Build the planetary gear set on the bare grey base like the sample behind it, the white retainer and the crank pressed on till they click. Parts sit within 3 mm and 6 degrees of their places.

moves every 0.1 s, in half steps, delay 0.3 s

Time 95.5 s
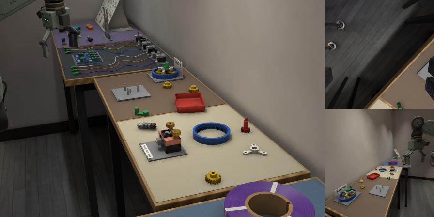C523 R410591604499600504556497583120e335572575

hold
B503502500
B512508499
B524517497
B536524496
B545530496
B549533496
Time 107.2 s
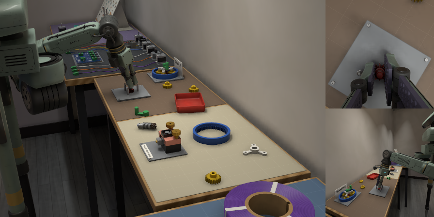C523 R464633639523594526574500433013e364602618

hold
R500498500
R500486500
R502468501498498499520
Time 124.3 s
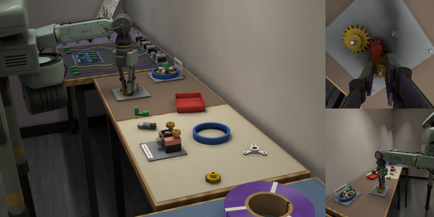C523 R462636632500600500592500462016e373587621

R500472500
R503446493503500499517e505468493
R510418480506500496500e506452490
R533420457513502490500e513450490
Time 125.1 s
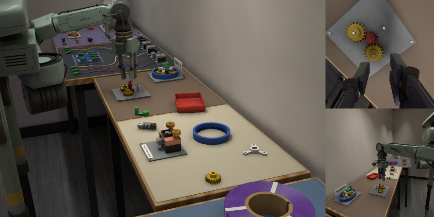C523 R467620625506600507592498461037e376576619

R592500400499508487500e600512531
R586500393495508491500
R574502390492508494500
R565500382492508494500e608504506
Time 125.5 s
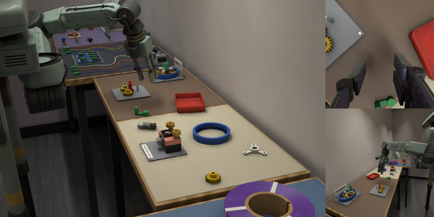C523 R488618605522596518589488456040e393574623

R556500376490510494500e613514500
R548502375489510495500e607502488
R540500374490508498500
R534500371490508498500e612508475
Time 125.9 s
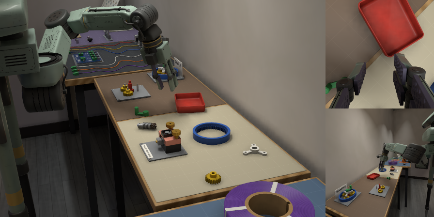C523 R503618580527596512586482452040e417574625

R533500369491508496500e615514468
R533502369490508498500e605498455
R529500369490510498500
R526498370490510498500e605514442
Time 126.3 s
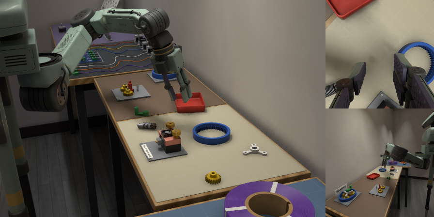C523 R512618552529596504582477448040e442574619

R527500368490508498500e606518434
R526502370492508503500e596500416
R522500368496508514500e592488400
R522502370501506524500e591490380
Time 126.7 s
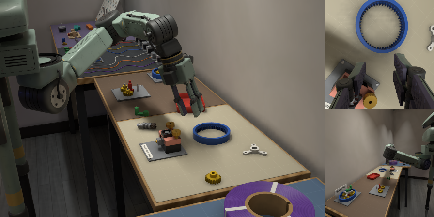C523 R518618524530595495579473444040e465575605

R521506377507506531500e586494362
R520514396510504532500e568502368
R519524417509502525500e550512391
R518530447505502513500
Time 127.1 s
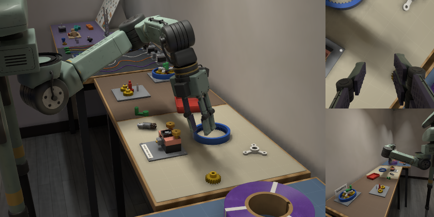C523 R523619496516598494579483441040e484573579

R511528474502502505500
R506520492
hold
R500502500
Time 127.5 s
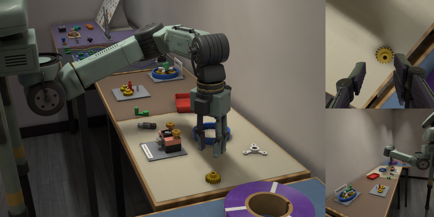C523 R527624480500600500579500439040e492576562

hold
hold
R501516498500494500490
R501534498500488500500
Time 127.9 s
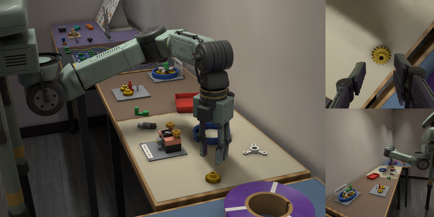C523 R527625479500600500579500439040e493576562

R503548499500486500500e503514503
R503550499500486500500
R501540498500490500500
R501526498
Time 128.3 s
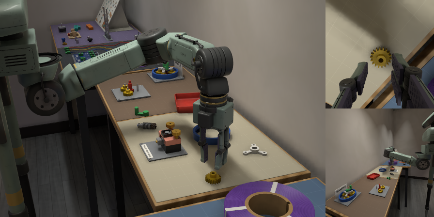C523 R528632479500600500583500444030e493579562

R500514500
hold
hold
R500498500500500500480
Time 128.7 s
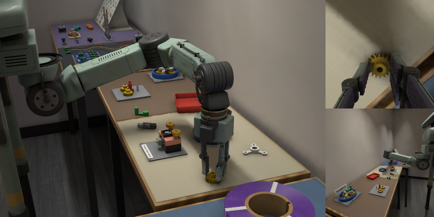C523 R528638479500600500585500448030e494582562

hold
hold
hold
hold
hold
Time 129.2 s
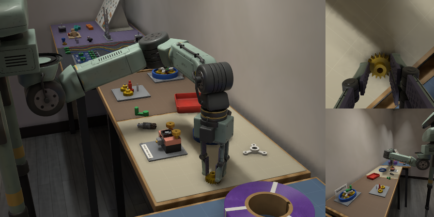C523 R528638479500600500585500448023e494581562

hold
R500500500500500500493
R500498500
R500486500
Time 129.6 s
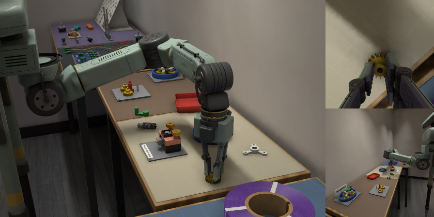C523 R528638479500600500585500448016e494581562

R500474500
R500466500
R500466500e494480498
R500478500
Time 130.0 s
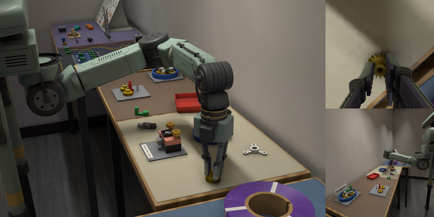C523 R528636479500600500585500448016e494580562

hold
hold
hold
R496488509499500497500
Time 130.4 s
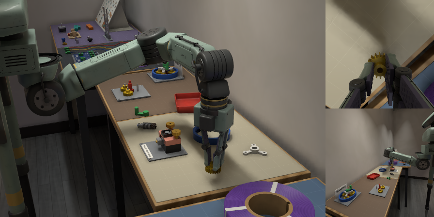C523 R528630479500600500585500448016e493578562

R493470521498500495500
R487446547493502486500
R481434570489502474500
R479440597489502465500e439496626
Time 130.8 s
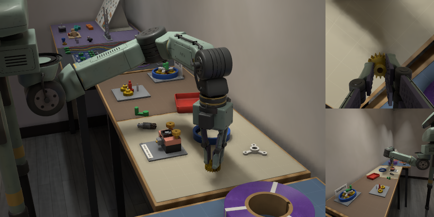C523 R527627481502600499585498448016e492576565

R479458613491504466500e430518631
R479480623499504476500e424522620
R476494629507504488500e422518599
R476502629512504496500e421518586
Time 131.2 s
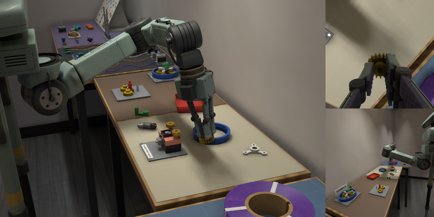C523 R523615500525596491581474447016e479575590

R475502633513504501500e411508578
R475502628514504504500e406500569
R471500631514504504500e407510561
R471500627514504504500e410522555
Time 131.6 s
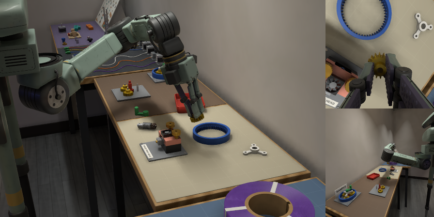C523 R518614528531595496577472443016e461578610

R470502628514504504500e409524547
R468502628514504504500e408522539
R466500629514504504500e400512532
R463500625513504505500e394492521
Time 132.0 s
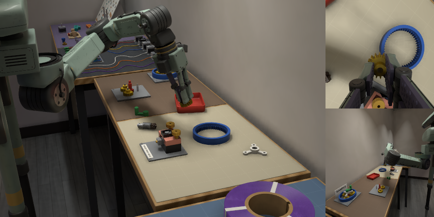C523 R511615556530595504576479438016e440582622

R459500624513504505500e389484512
R453500623513504505500e393496507
R448500619512504507500e407512504
R442500619512504507500e398496494
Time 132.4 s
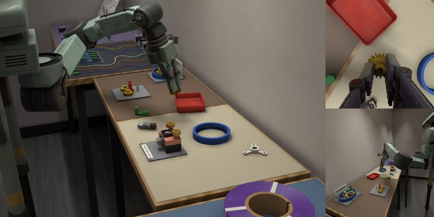C523 R503615584527596512574487434016e416583627

R436500616510504508500e400488486
R430500610503504514500e422494485
R430502605493504523500e439480481
R433506604485504526500e459482485
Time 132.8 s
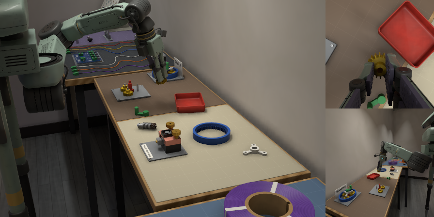C523 R490615609523596518572496431016e395583627

R438510597478504526500e480482490
R453522580481502520500e492482492
R473530560486500514500e501494498
R486530538
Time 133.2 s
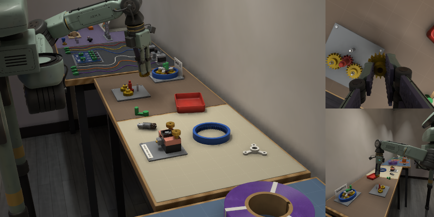C523 R475616632506600506570500429016e385580623

R494524519
R497512507
R499504502500500500500
hold
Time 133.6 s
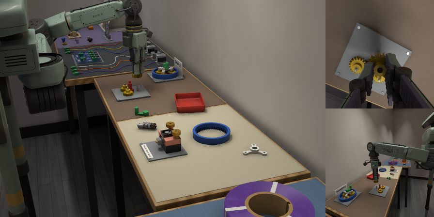C523 R471622641500600500570500429016e385580624

hold
R501512498
R501526498
R500532500
R500530500
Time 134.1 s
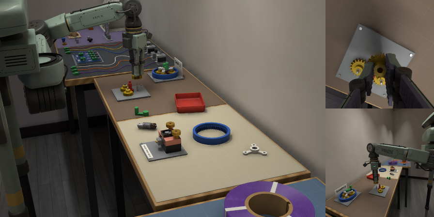C523 R471622641500600500570500429016e385581624

R500526500e497508501
R500526500e497506501
R500524500e497508501
R500526500
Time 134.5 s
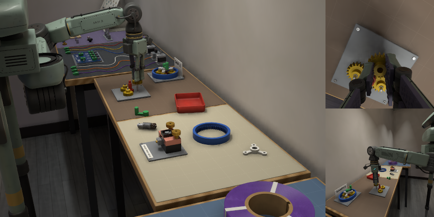C523 R471629641500600500570500429016e384585624

R500522500
R500516500
hold
hold
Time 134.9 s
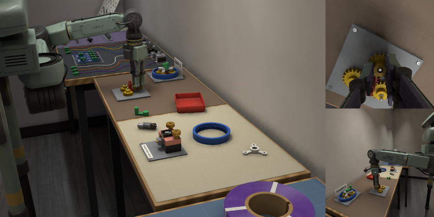C523 R471634641500600500570500429016e383587625

hold
R502502501500500500510
R502502501500500500507
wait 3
R500500500
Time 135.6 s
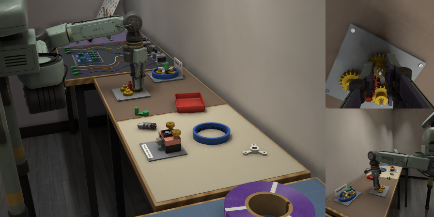C523 R471636641500600500570500429016e383588625

R498490499
R500476500
R504450495503500499540e504472495
R510420487505500498540e506456492
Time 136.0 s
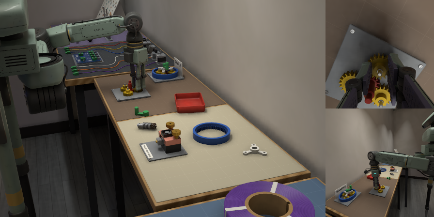C523 R471636641500600500570500429023e383588625

R524420462513502490540e503454488
R548448427524506480540e498466488
R562476403527508477540e504480495
R568490394521508476540e517484501
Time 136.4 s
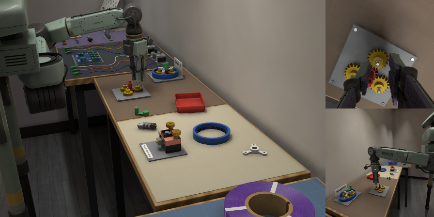C523 R473623639502600503570501429033e384580623

R569498392513508479540e539484505
R570502390501510487540e563484509
R569502388494510493540e579484509
R567502391492510494539e592502513
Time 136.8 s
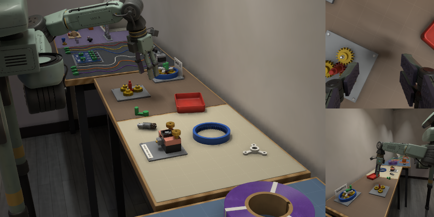C523 R486618618519596520566502425068e389575623

R568500390492512494500e608518512
R567500391491510496500e607510504
R568500390491510496500e606494490
R567500391493510495500e602484480
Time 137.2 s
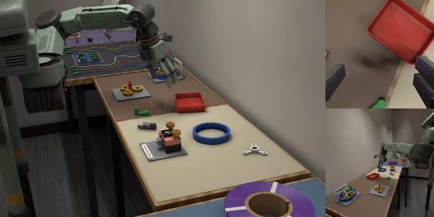C523 R501618594526595516561497420103e409574625

R566502393495510496500e611504477
R567504391498510499500e627512466
R565512397504508500500
R560524404511506500500e618502441
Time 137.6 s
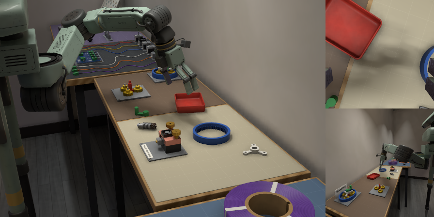C523 R516618570529595509555491417120e433573621

R549534419513504499500e604514444
R538542440512502498500e578518454
R524538462507500499500
R512528481503500499500
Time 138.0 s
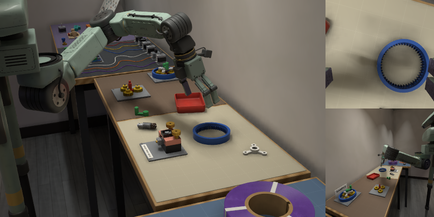C523 R529622548529595512550496413120e458575610

R505518493501500498500
hold
hold
hold
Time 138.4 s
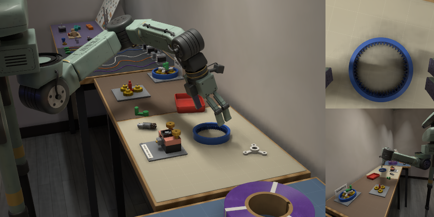C523 R534629541529594517550500413120e465577605

R502518501500502500500
R502536501
R500550500500504500500
R498554499500504500500e502520505
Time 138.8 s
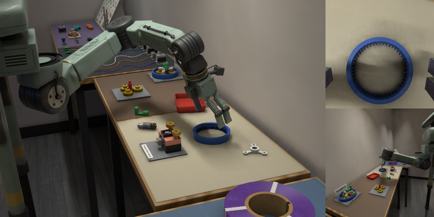C523 R534630541529594517550500413120e466578606

R500542500
R500528500
hold
R500504500
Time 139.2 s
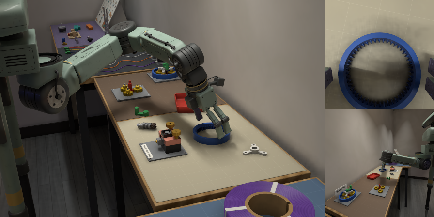C523 R534640541529594516548500412120e466582607

hold
R500500500500500500489
hold
hold
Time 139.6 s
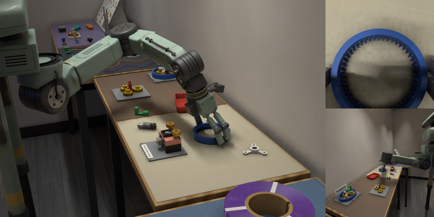C523 R534643541530594516548500412120e467583607

hold
hold
R500500500500500500493
R500492500500500500504
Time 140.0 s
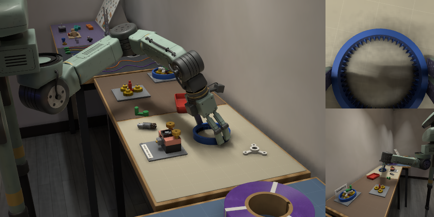C523 R534643541530594516548500412115e467583607

R500480500
R500468500
R500464500
R500472500
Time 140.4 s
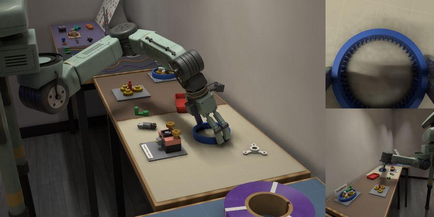C523 R534641541530594516548500412115e466582607

R499486502
hold
hold
hold
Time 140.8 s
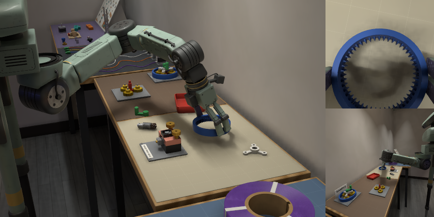C523 R534635541530594516548500412115e466580606

R495486507
R488468519498500499500
R472446540492498499500e446484536
R454432563486494498500e417488552
R439442585483488499500e396504563
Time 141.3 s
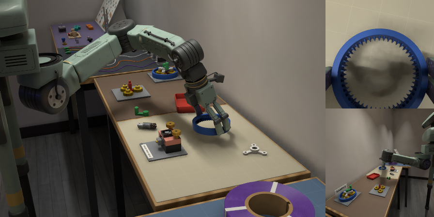C523 R533633542530594516548500412115e464579608

R430462599485484500500e382518564
R425482607490480502500e380522554
R421494610498480504500e383520542
R421500610503480503500e385518530
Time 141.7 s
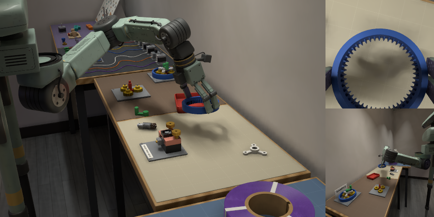C523 R523621557531595508553490416115e442580621

R421500612504478506500e387518522
R421502610504478506500e389518512
R421502610505478504500e390518504
R421500610507478505500e395518497
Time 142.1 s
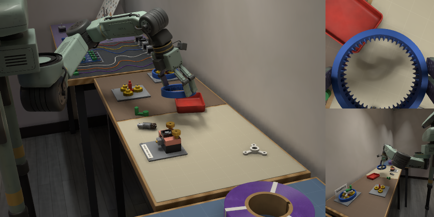C523 R506619580528595511565489424115e417584628

R420500614507478505500e394510488
R422502608507478505500e393484475
R421502610509478504500e398482468
R425504607509480504500e412500472
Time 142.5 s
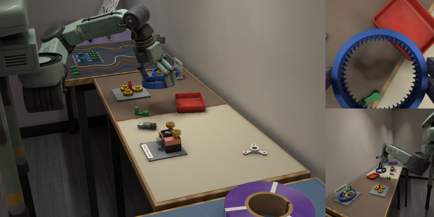C523 R489619604523596518576493435115e393588627

R430510599508484501500e430516475
R443522580506488500500e441526480
R457530560504492500500e459528485
R476528536504496502500
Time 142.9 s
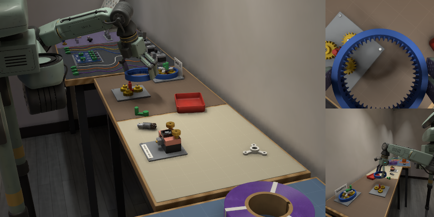C523 R472620627518595526585498447115e373588621

R489524517
R496512505
hold
hold
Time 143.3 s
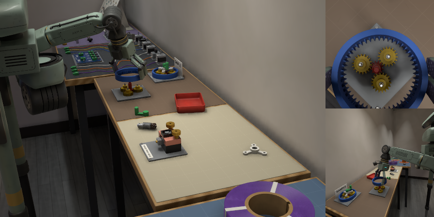C523 R464626639516594529588500452115e367593619

hold
R503514499
R502530501
R502542501
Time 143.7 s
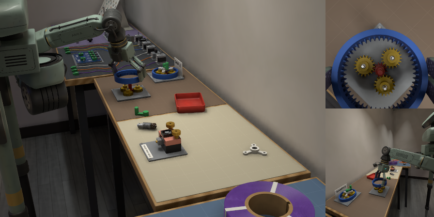C523 R464627639516594530588500452115e367593619

R500544500
R500540500
R500530500e496510498
R500522500
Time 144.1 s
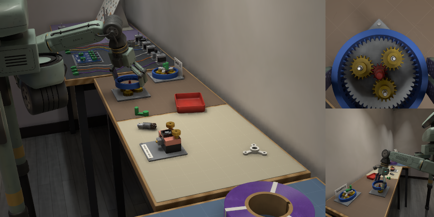C523 R464635639516594530588500452115e366598619

R498516499
R500508500
R500502500
hold
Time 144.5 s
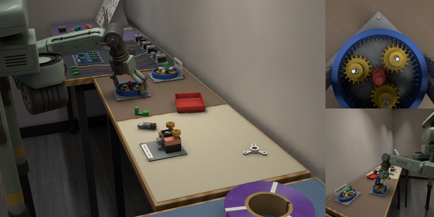C523 R464641639516594530588500452115e366600619

hold
R500500500500500500510
hold
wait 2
R500492500
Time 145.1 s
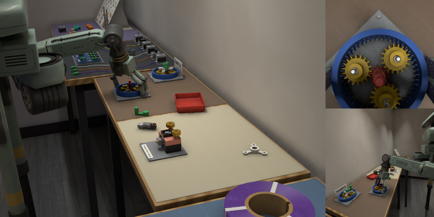C523 R464641639516594530588500452116e366600619

R500476500
R505450493500500500460
R513422484500502500460e522450505
R529412462497502501460
